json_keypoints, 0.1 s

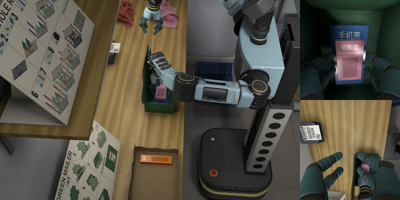R 527 -219 1071, 13 -1 -99, -99 4 -13, 30, tips 19 -23 131, 19 23 131, -19 23 131, -19 -23 131. L 463 -18 839, -9 0 -100, -100 4 9, 63, tips 19 40 131, 19 -39 131, -19 -40 131, -19 40 131. Base. Camera 372 1148 2235, 8 -62 -78, -100 -9 -3
{"right": {"points": [511.2, -218.1, 1189.6, 551.7, -220.2, 1073.9, 502.6, -218.0, 1067.3], "thumb": [18.6, -22.8, 130.9], "index": [18.6, 23.0, 131.3], "middle": [-18.6, 22.9, 131.2], "ring": [-18.6, -22.8, 131.3]}, "left": {"points": [473.3, -18.6, 958.4, 421.5, -16.4, 842.5, 504.1, -19.8, 835.2], "thumb": [18.6, 39.8, 130.8], "index": [18.6, -39.5, 131.1], "middle": [-18.6, -39.6, 131.0], "ring": [-18.6, 39.7, 131.1]}, "base": [0.0, 0.0, 0.000]}

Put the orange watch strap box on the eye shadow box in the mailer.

{"right": {"points": [511.2, -217.9, 1189.5, 551.7, -220.2, 1073.9, 502.8, -218.1, 1067.3], "thumb": [18.6, -22.9, 131.2], "index": [18.6, 22.9, 131.5], "middle": [-18.6, 23.2, 131.5], "ring": [-18.6, -23.1, 131.4]}, "left": {"points": [472.7, -18.2, 964.7, 420.4, -15.9, 848.9, 503.9, -19.3, 841.5], "thumb": [18.6, 40.2, 130.8], "index": [18.6, -40.3, 131.1], "middle": [-18.6, -40.3, 131.0], "ring": [-18.6, 40.7, 131.1]}}
